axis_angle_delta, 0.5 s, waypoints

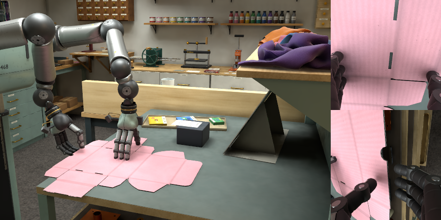R 401 6 865, 57 5 -82, -81 -8 -58, 28, tips 0 -24 145, 23 22 146, 0 22 146, -23 22 146. L 598 80 867, 1 -1 -100, -10 100 -1, 126, tips 0 77 144, 23 -74 146, 0 -74 146, -23 -74 146. Base. Camera 1223 -974 1352, -40 88 -26, 91 41 0

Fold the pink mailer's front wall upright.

right position: 1.2 0.2 -0.3; rotation: 0.15 0.91 0.38 0.1; gripper: 2.9; thumb: 0.0 0.1 -0.1; index: 0.0 0.0 0.0; middle: 0.0 0.0 0.0; ring: 0.0 0.0 0.0
left position: -0.1 0.0 -1.5; rotation: 0.94 0.33 0.10 0.8; thumb: 0.0 -0.1 0.1; index: 0.0 0.0 0.0; middle: 0.0 0.0 0.0; ring: 0.0 0.0 0.0
base: 0.0 0.0 0.0
